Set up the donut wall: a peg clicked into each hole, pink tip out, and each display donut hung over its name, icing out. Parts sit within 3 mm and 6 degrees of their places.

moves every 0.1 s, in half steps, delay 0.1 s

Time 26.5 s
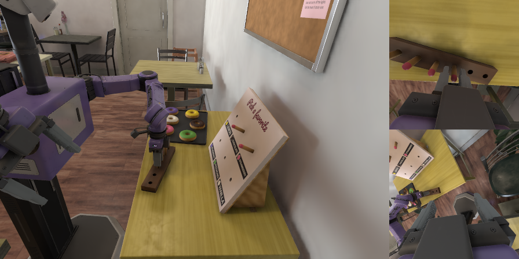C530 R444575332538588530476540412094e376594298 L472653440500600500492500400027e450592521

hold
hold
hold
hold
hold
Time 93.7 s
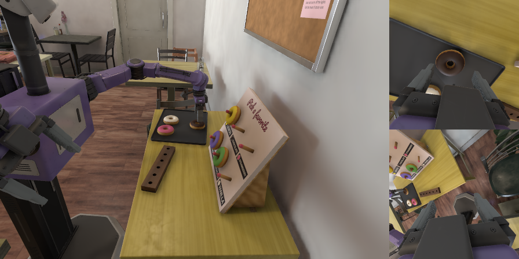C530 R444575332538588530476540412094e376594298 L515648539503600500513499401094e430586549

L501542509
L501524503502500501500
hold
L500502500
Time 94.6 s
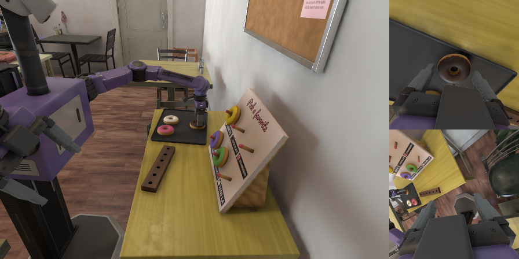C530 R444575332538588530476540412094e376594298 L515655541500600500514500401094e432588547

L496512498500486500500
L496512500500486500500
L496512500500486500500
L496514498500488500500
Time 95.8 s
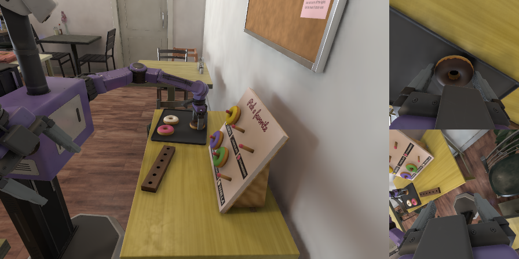C530 R444575332538588530476540412094e376594298 L514661541500600500526500403094e432591547

hold
L500500500500500500497
hold
L500500500500500500497
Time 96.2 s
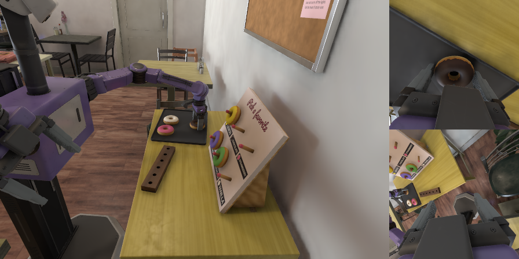C530 R444575332538588530476540412094e376594298 L514661541500600500526500403091e432591547

hold
L500498500500500500497
hold
L500498500500500500497
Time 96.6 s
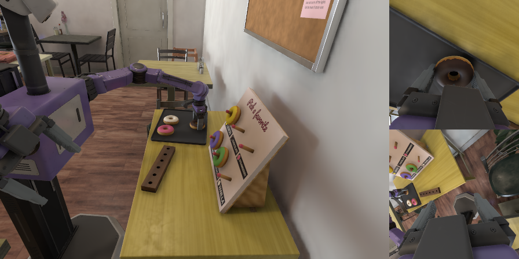C530 R444575332538588530476540412094e376594298 L514662541500600500526500403087e432591547

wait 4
L500470500499500497500
L500440496500500496500
L503412477501502487500
L506402453503504482500
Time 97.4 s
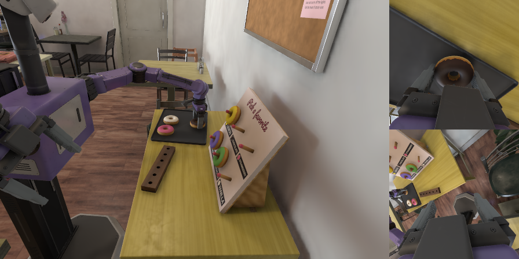C530 R444575332538588530476540412094e376594298 L514656541502600500526500403087e430588549

L513412421504504474500e477474514
L518426397506506468500e484478508
L521438383506506464500e490484504
L521440379505508461500e496484500
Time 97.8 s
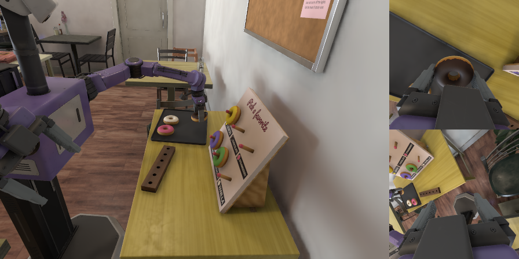C530 R444575332538588530476540412094e376594298 L516643530514599502524499403087e427585550

L519442378504508463500
L519442378504506463500
L519440378504506463500
L520442376505506461500
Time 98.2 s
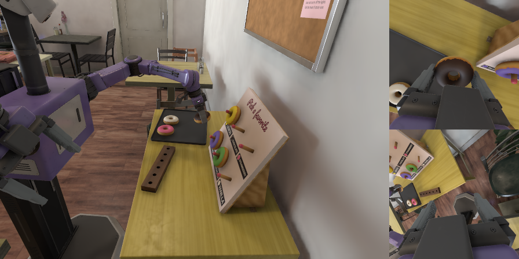C530 R444575332538588530476540412094e376594298 L520633509536593505519498402087e428581549

L520440376505508461500e526474467
L517440378505508461500e531476461
L517438378504508463500e537476452
L517438378506506464500e538470444
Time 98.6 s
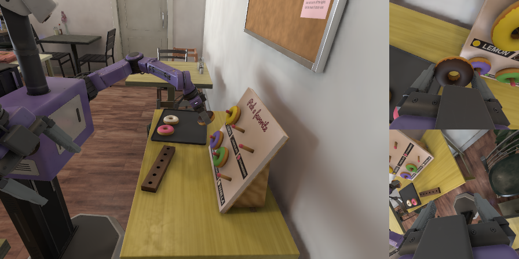C530 R444575332538588530476540412094e376594298 L523623489556583506515497401087e432576544

L517438378506506464500e539468436
L517438378506506464500e539470430
L517438378504508463500e536472426
L517438378504508463500e535472419
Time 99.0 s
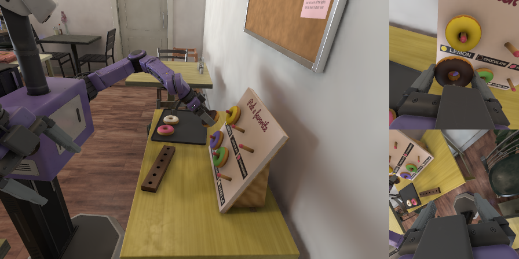C530 R444575332538588530476540412094e376594298 L526613468572569507511498401087e439571533

L516440381504508463500e532474416
L516442386505506465500e530480415
L523456406505506472500
L531474428503504477500
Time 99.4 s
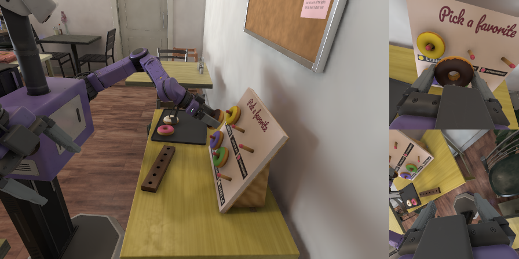C530 R444575332538588530476540412094e376594298 L529603447585552505507499400087e444567519

L535492462502502486500
L530504484501502492500
L520506499
hold
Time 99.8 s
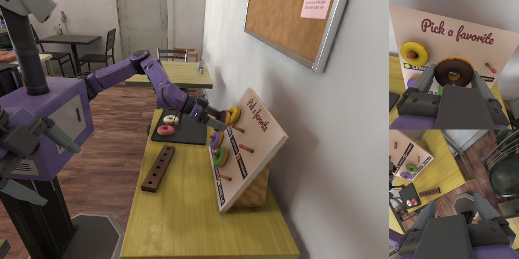C530 R444575332538588530476540412094e376594298 L535600438590543504505500400087e448567510

hold
hold
hold
L516508502
L533516503
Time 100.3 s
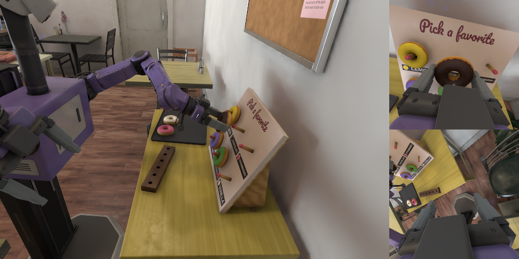C530 R444575332538588530476540412094e376594298 L536600438591542504504500400087e448567510

L552524504
L559528502e516530476
L561530503e517532474
L557532504e516534476
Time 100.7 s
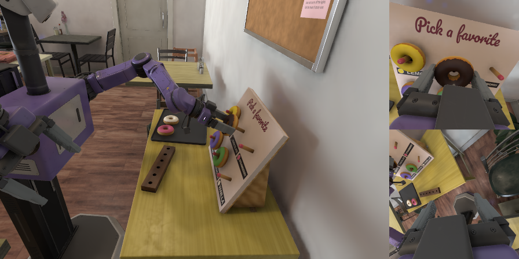C530 R444575332538588530476540412094e376594298 L544604439590543504505500400087e450572506

L546526504
L533524503501500498510
hold
hold
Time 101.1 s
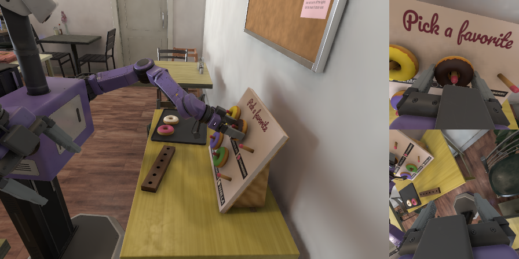C530 R444575332538588530476540412094e376594298 L551609439590542504505500400087e452575504

hold
hold
hold
L474488500
L444476499499500502500
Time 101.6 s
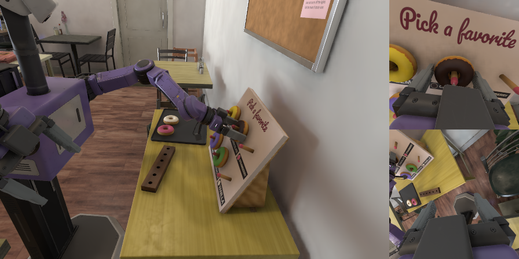C530 R444575332538588530476540412094e376594298 L552609439591542504505500400094e452575503

L413466508498498510500
L395470524497498518500e473464560
L401492557496496526500
L415520587497496529500
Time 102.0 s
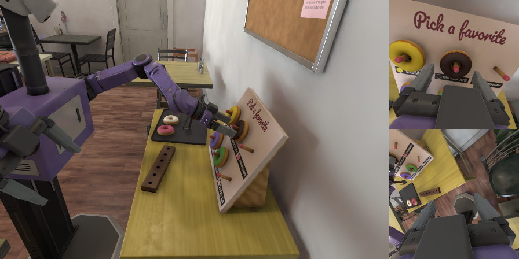C530 R444575332538588530476540412094e376594298 L540605440589546504505500400094e449570509

L432538610496496531500
L437548619495496533500e454510604
L439546620495496533500e448518602
L437548619497496533500e444522596
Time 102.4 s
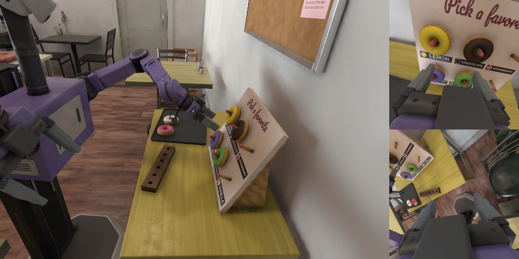C530 R444575332538588530476540412094e376594298 L527609456580560505507498400094e442569526

L437546619497496533500e439526592
L437546619497496533500e435530586
L437546619495494533500e430534582
L437548619495494533500e426536576
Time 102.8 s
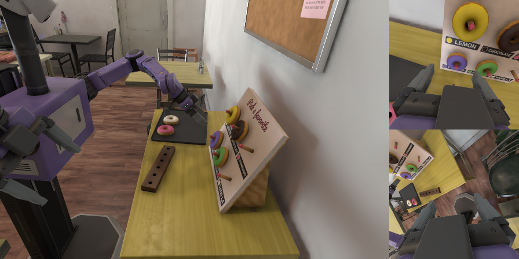C530 R444575332538588530476540412094e376594298 L516618478566575505510498400094e429575546

L435548618497496533500e428538566
L435546618497496533500e426540561
L435546618497496533500e427542552
L435546618497496535500
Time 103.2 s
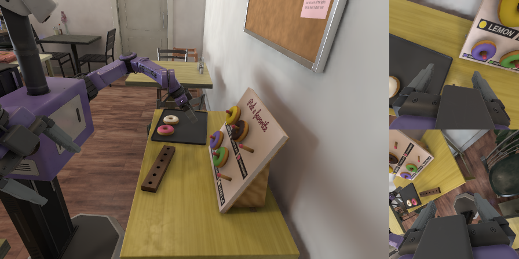C530 R444575332538588530476540412094e376594298 L506625496553585505512498401094e420580555

L435546618497496535500
L437544619497496535500
L434544620497496535500
L434544620497496535500
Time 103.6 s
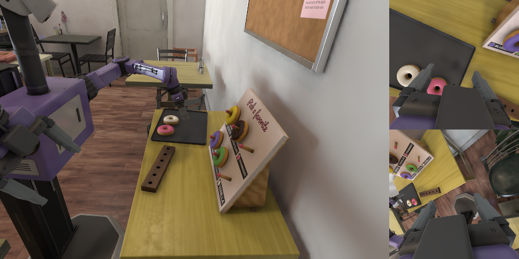C530 R444575332538588530476540412094e376594298 L496632516536593504515498401094e407587562

L434542620495496535500
L435542618497494533500
L437546613497494533500
L441550603498496532500
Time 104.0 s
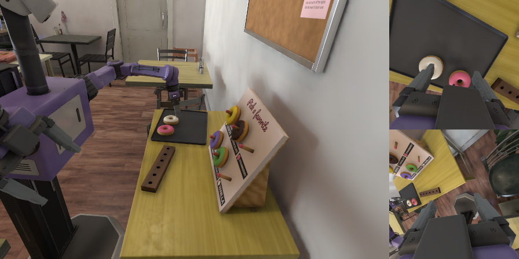C530 R444575332538588530476540412094e376594298 L485640536517599501517498402094e397593565

L456560577497498524500
L472566549498498516500
L487558523
L494544509
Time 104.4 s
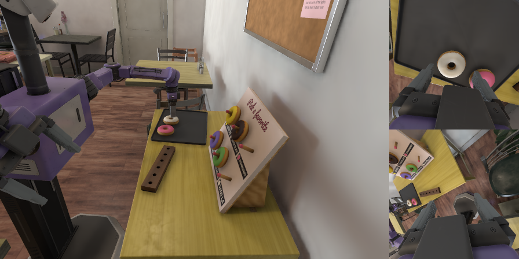C530 R444575332538588530476540412094e376594298 L476651550501600500519499402094e393596566

hold
L500510500
hold
hold
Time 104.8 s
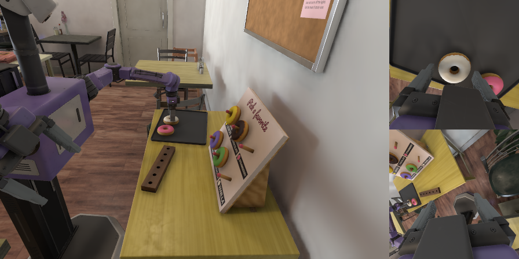C530 R444575332538588530476540412094e376594298 L476655551500600500520500402094e393596566

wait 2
L501504498
L499508497
L498512499
L498512499
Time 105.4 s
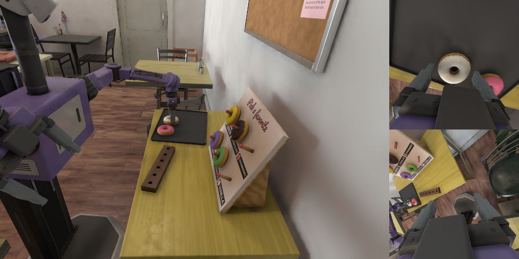C530 R444575332538588530476540412094e376594298 L476655551501600500520500402094e393596566

L498512499
L498512499
L498514499
L498514499
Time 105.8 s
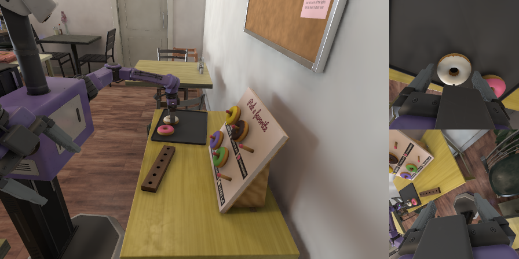C530 R444575332538588530476540412094e376594298 L476658551501600500520500402094e393597566

L498514499
L500512500
L500512500
L500512500
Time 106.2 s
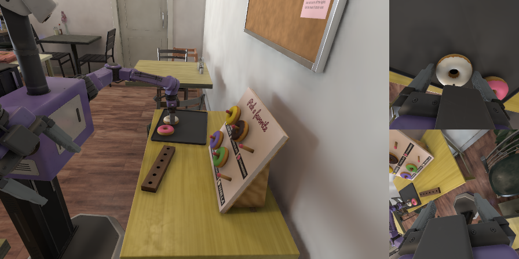C530 R444575332538588530476540412094e376594298 L475660550500600500520500402094e393597566

L500510500
hold
hold
L500500500500500500497
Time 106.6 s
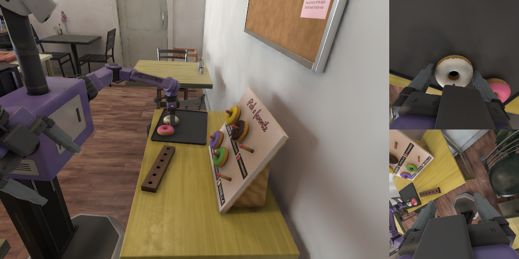C530 R444575332538588530476540412094e376594298 L476661551501600500520500402094e393597566

hold
L500500500500500500497
hold
L500500500500500500497
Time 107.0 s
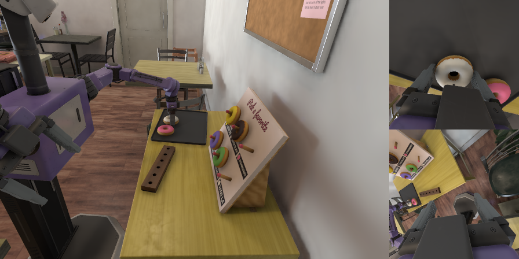C530 R444575332538588530476540412094e376594298 L476662551501600500520500402088e393597566

hold
L500498500500500500497
hold
hold
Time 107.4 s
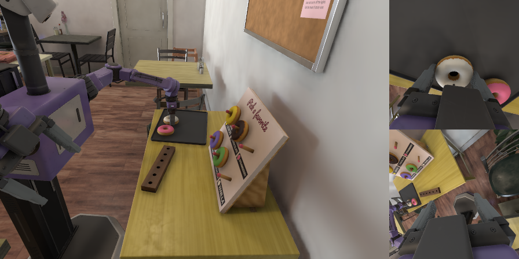C530 R444575332538588530476540412094e376594298 L476662551501600500520500402085e393597566

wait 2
L500470500
L502440494501500498500
L509418471502502490500
L517418442502502484500
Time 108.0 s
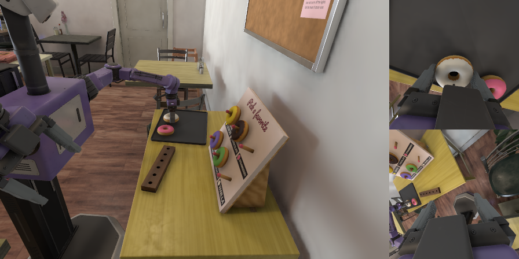C530 R444575332538588530476540412094e376594298 L476656550501600500520500402085e393597566

L526440409503504477500
L533462386504504474500
L538478373503504471500
L540484369503504471500
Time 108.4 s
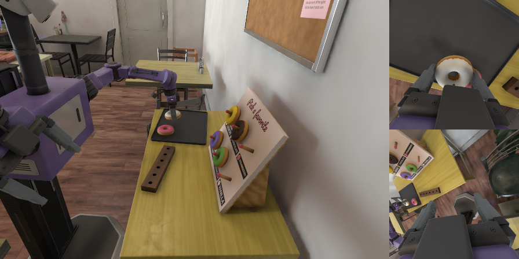C530 R444575332538588530476540412094e376594298 L481646532517599503518500402085e396594565

L539484367503504471500
L539486367503504471500e563470482
L537486366501504470500
L537486366501504470500
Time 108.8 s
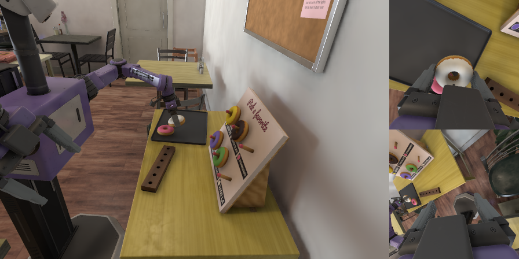C530 R444575332538588530476540412094e376594298 L487643513531595504516499401085e403590564

L539482367501504470500
L539482367501504470500
L540482365501504470500e595462435
L538484364503504471500
